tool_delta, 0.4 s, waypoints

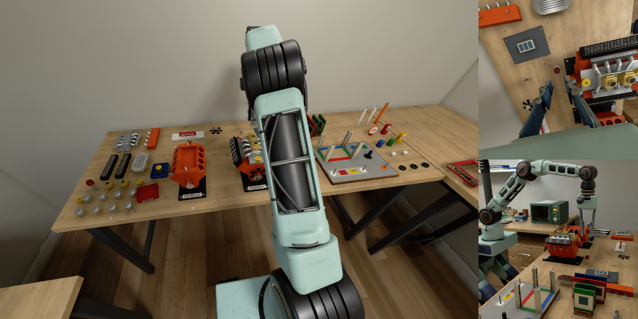R 54 415 653, 0 100 -1, 21 -1 -98, 30. Base. Camera 1391, 0 71 70, 100 0 0

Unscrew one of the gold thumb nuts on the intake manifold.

R491527477500500589500 B500500500
